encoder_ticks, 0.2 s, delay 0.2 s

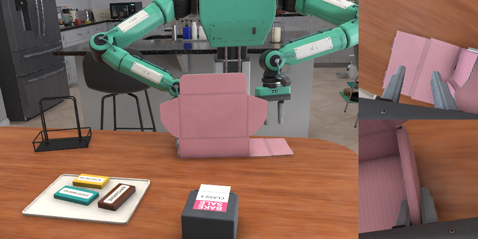R joints 53 52 -94 111 26 -61 80, 523 -245 20, 45 -1 -89, -1 -100 0, 9. L joints 74 29 -101 105 62 -77 89, 535 86 110, 16 3 -99, 13 -99 -1, 40. Torso joints 706. Base. Camera 1712 -164 542, -94 -6 -33, -5 100 -5
2649,2636,976,3314,2341,1349,2959,9,2895,2378,900,3242,2752,1177,3062,40,706,0,0,2048

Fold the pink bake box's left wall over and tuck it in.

2639,2635,975,3311,2313,1353,2972,7,2893,2511,896,3250,2842,1217,2847,63,705,0,0,2048
